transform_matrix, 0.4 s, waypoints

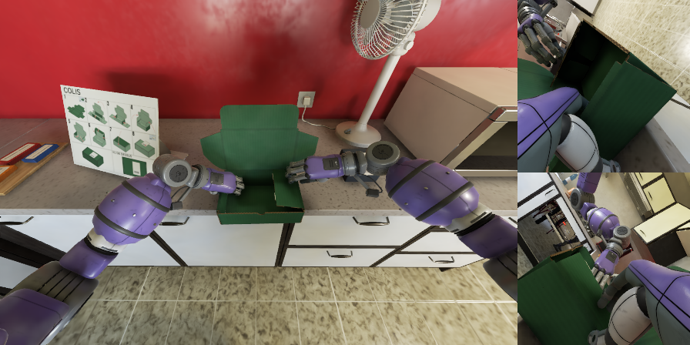R 488 -121 980, 36 47 -80, -22 88 42, 34, tips 15 22 125, 21 69 125, 4 72 125, -12 72 121. L 495 108 911, 43 4 -90, -5 100 2, 42, tips 15 -18 125, 21 -75 125, 4 -75 125, -13 -76 121. Base. Head 0 46. Camera 130 0 1386, 69 0 -72, 0 -100 0
right matrix: -0.908 -0.216 0.359 0.488 -0.022 0.881 0.473 -0.121 -0.419 0.422 -0.804 0.980; gripper: 0.034; thumb: 0.015 0.022 0.125; index: 0.021 0.069 0.125; middle: 0.004 0.072 0.125; ring: -0.012 0.072 0.121
left matrix: -0.901 -0.048 0.431 0.495 -0.034 0.999 0.038 0.108 -0.433 0.020 -0.901 0.911; gripper: 0.042; thumb: 0.015 -0.018 0.125; index: 0.021 -0.075 0.125; middle: 0.004 -0.075 0.125; ring: -0.013 -0.076 0.121
base: 0.000 0.000 0.000
head: 0.000 0.805

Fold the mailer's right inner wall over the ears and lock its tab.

right matrix: -0.899 -0.125 0.420 0.492 -0.016 0.967 0.253 -0.114 -0.438 0.221 -0.871 0.960; gripper: 0.036; thumb: 0.014 0.022 0.124; index: 0.021 0.074 0.126
left matrix: -0.907 -0.043 0.419 0.494 -0.020 0.998 0.060 0.109 -0.420 0.047 -0.906 0.897; gripper: 0.048; thumb: 0.015 -0.018 0.124; index: 0.025 -0.089 0.126; ring: -0.013 -0.075 0.122
